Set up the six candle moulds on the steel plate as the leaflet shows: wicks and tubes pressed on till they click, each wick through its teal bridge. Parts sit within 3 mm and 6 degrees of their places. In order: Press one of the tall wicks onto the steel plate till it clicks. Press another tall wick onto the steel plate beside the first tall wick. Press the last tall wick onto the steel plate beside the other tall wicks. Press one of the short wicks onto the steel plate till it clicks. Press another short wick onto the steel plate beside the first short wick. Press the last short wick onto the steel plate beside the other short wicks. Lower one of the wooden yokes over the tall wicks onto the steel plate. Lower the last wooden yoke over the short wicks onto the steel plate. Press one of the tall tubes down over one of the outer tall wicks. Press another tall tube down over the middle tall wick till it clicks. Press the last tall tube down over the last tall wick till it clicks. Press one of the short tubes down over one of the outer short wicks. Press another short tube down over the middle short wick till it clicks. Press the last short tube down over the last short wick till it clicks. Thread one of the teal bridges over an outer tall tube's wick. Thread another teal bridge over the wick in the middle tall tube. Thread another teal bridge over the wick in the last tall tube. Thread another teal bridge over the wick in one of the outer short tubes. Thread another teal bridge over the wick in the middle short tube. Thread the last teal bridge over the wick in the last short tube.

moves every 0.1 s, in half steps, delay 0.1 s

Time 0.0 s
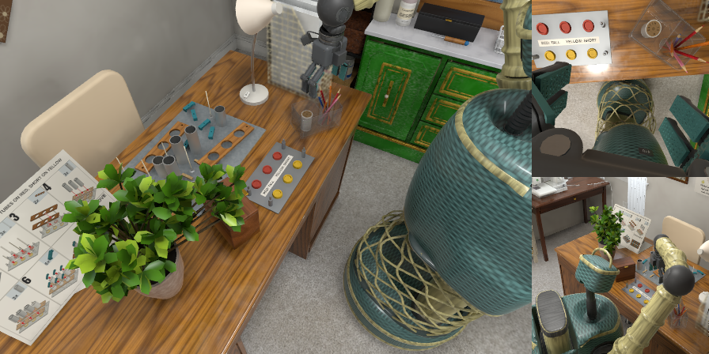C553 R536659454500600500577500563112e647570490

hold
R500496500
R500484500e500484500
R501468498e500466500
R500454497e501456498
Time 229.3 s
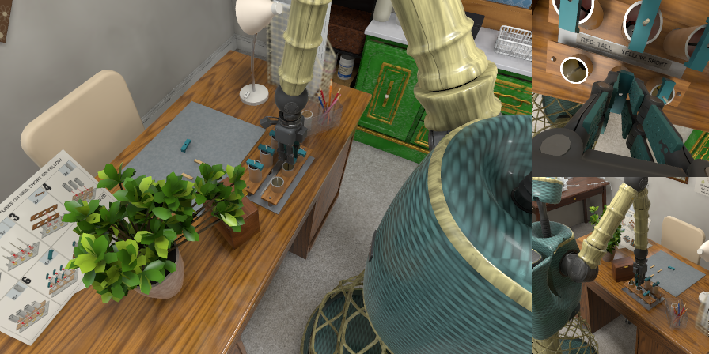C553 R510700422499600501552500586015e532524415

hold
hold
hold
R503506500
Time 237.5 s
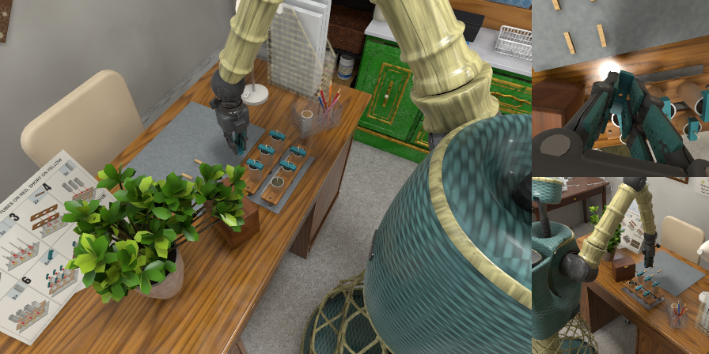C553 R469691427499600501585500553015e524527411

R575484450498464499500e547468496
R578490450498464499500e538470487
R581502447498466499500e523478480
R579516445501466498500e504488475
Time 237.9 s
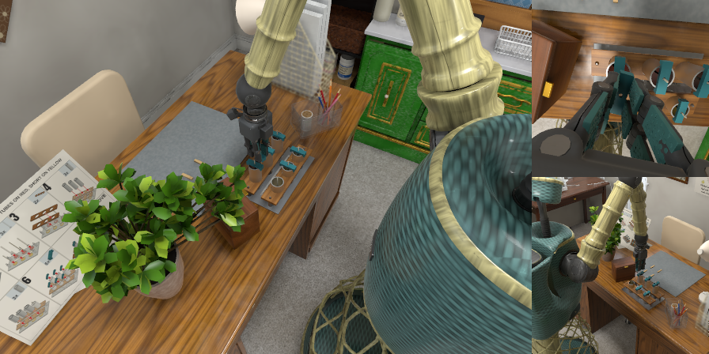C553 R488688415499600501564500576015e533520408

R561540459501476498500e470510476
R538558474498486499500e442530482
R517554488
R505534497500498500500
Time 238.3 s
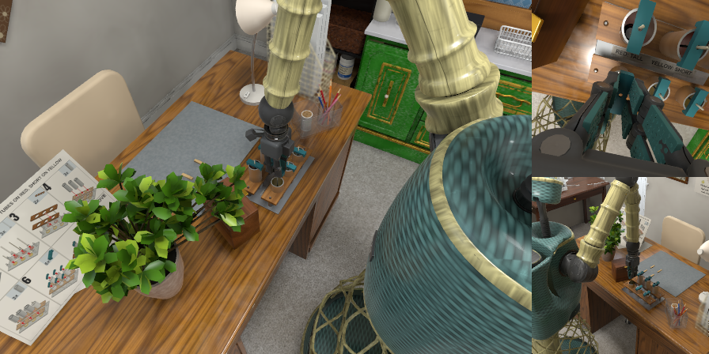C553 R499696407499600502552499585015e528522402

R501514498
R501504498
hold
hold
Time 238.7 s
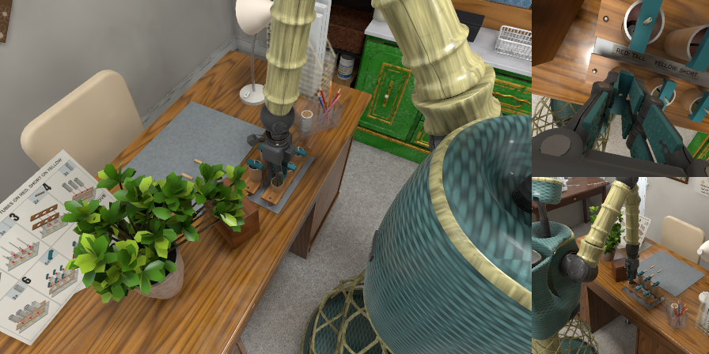C553 R500701406499600502551499586015e522525401

hold
R503504500
R503510500
R501518498
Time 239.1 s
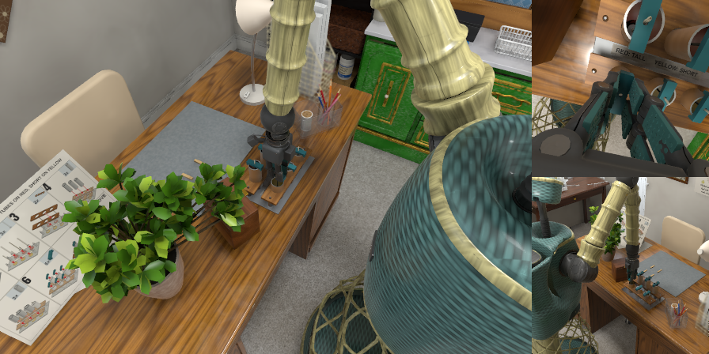C553 R500701407499600502551499586015e522525401

R500522500
R500524500500498500500
R500522500
R501520498
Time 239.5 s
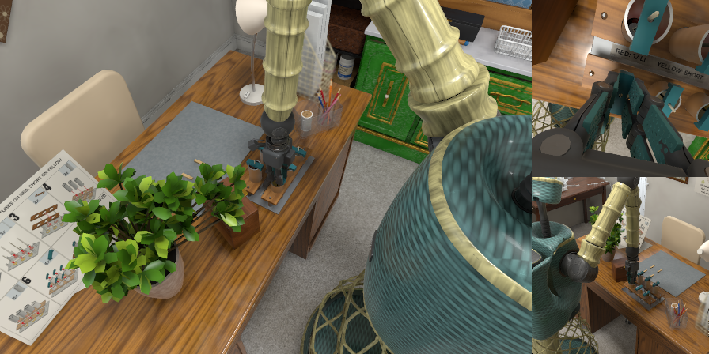C553 R500706407499600501551499586015e517529401

R501516498
R498510499
R500506500
hold
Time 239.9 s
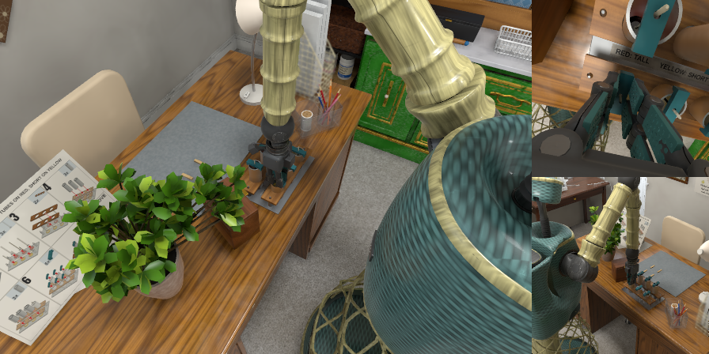C553 R500709406500600501550499586015e513532401

hold
hold
R500502500500500500510
hold
hold
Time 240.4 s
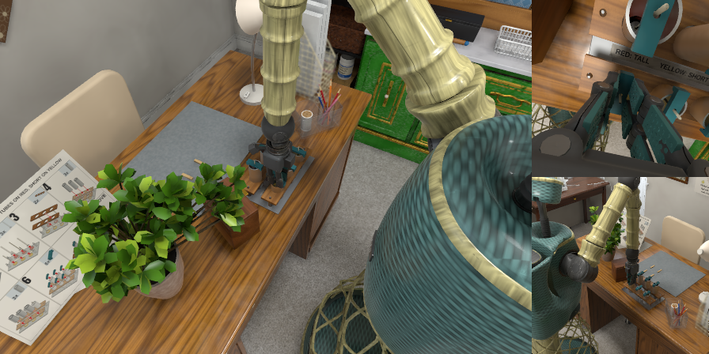C553 R500709407499600501550499586016e513532401

hold
R501492498
R501476498
R500454503
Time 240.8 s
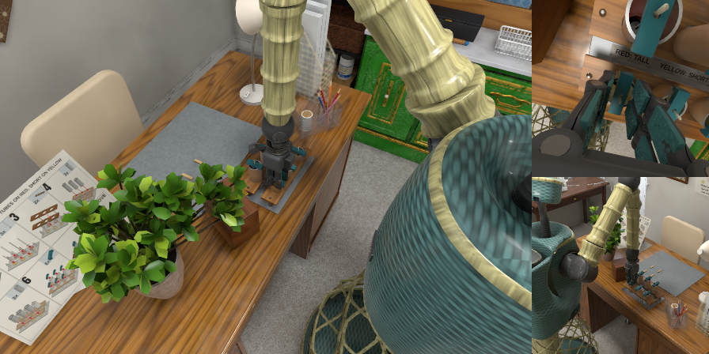C553 R500709407499600501550499586026e513532401

R504430511
R511418524500500500540
R519414543500500500540
R524418557498500499540e632450556
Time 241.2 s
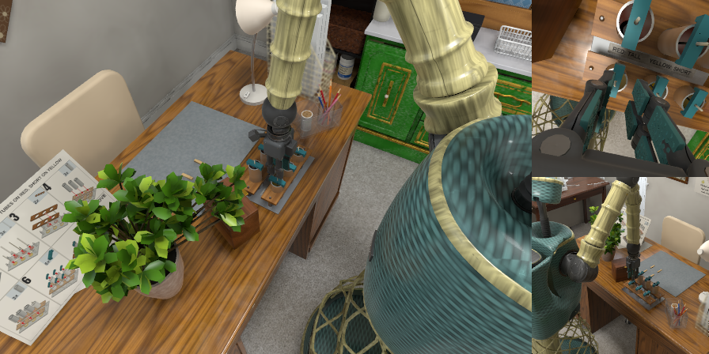C553 R502695409499600501550499586026e530521404

R527420565498500499540e635460559
R529422569500500497540e635468549
R529426569501500498532e628478538
R525436561e610486526
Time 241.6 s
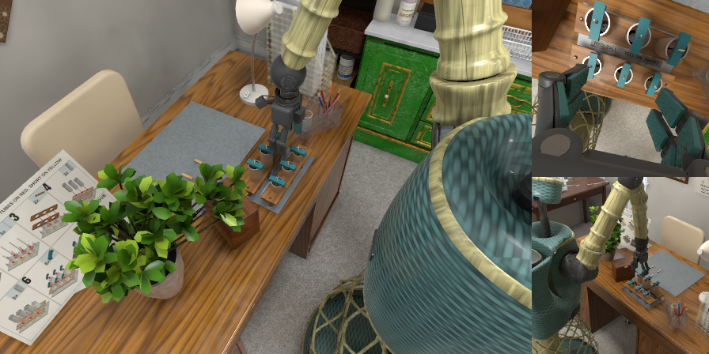C553 R507678423499600500550500586091e559511416

R521448550e582490516
R516460541500502497500e559494509
R514462537e519480464
R519460543e473464402
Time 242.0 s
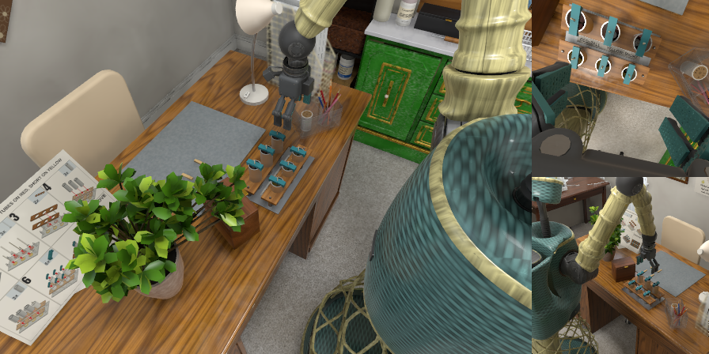C553 R512667433499600500550500586112e580509421

R521452550e453462379
R516458544e466478411
R512476533e483492461
R510494523e492498488
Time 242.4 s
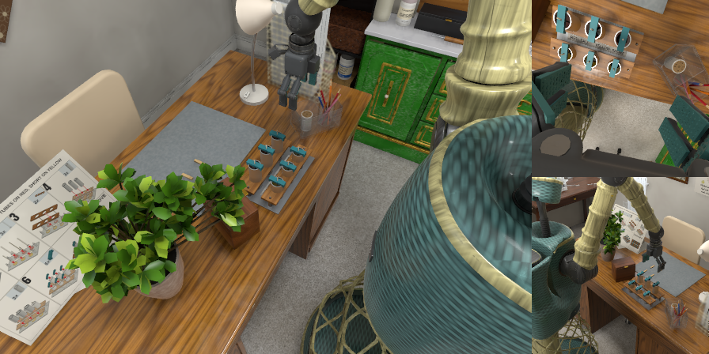C553 R516656444500600500551500586112e575503401

Re495500496
hold
hold
hold
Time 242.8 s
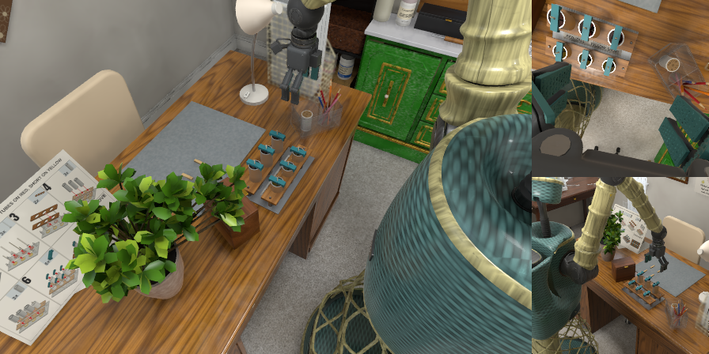C553 R518656447500600500551500586112e574503400

hold
hold
hold
hold
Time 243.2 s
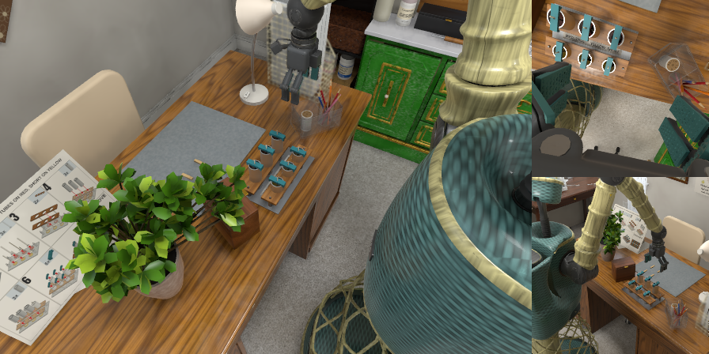C553 R518656447500600500551500586112e574503400

hold
hold
hold
hold
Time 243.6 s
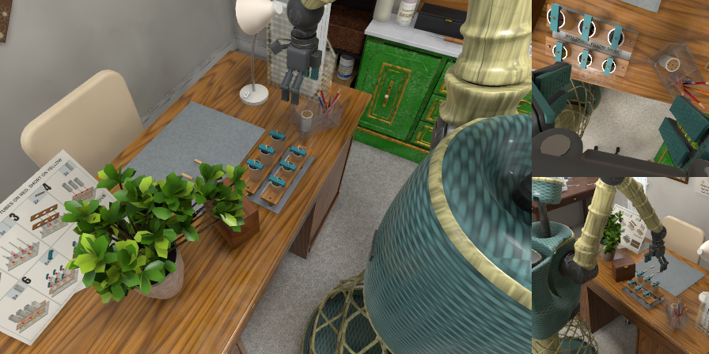C553 R518656447500600500551500586112e574503400

hold
hold
hold
hold
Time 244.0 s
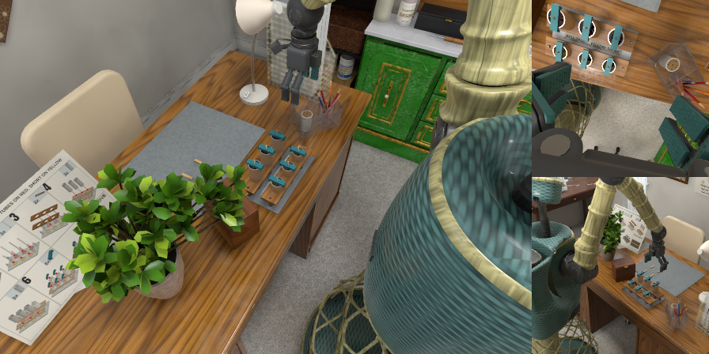C553 R518656447500600500551500586112e574503400

done
